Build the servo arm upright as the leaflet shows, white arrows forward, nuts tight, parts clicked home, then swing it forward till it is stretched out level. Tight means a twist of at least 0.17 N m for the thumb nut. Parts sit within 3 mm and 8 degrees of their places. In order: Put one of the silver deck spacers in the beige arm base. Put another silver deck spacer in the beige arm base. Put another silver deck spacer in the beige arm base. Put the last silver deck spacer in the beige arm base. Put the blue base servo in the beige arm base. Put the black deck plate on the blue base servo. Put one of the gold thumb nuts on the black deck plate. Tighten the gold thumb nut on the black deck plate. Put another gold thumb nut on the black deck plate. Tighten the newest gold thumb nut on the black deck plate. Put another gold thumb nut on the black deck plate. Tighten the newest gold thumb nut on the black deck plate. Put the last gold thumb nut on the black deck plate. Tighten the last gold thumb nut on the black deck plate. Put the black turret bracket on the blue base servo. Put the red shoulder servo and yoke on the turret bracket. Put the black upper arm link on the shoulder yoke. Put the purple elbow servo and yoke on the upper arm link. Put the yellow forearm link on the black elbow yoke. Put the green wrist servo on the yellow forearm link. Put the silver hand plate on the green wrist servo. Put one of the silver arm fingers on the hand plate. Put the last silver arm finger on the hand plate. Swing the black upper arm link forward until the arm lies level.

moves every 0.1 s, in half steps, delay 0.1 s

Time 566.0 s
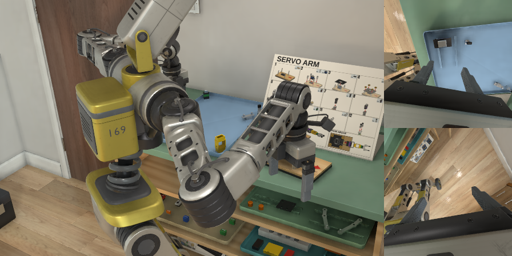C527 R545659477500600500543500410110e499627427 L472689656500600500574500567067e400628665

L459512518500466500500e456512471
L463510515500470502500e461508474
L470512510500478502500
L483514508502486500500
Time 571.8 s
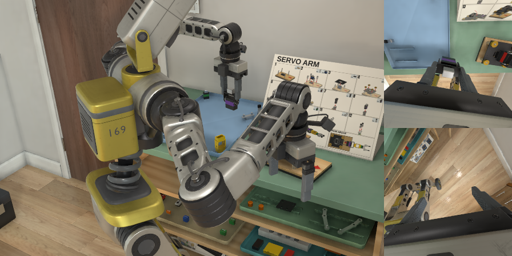C527 R545659477500600500543500410110e499627427 L527668627500600500562500422050e468612668

L538480475500536500500
L538480473500536500500e538486475
L539480471498536498500e538486473
L539478471500536498500
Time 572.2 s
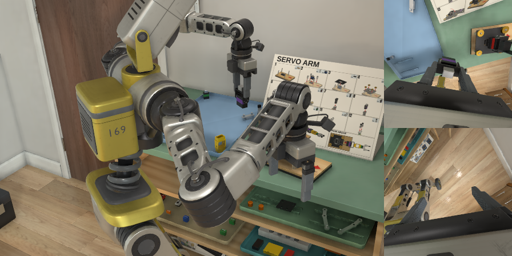C527 R545659477500600500543500410110e499627427 L536664622500600500538500407050e477610662

L538480473500536500500
L538480473500536500500
L539480471500536500500
L537480471500534498500
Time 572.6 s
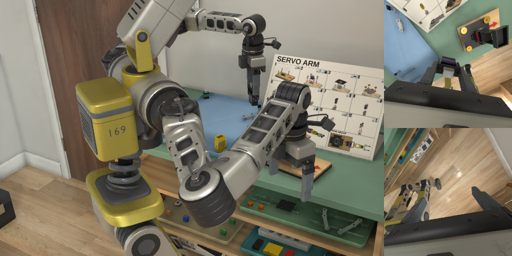C527 R545659477500600500543500410110e499627427 L543660616500600500514500401050e484609657

L537480471500534498500
L537480471500536500500
L537480469500536500500
L537480469500536500500
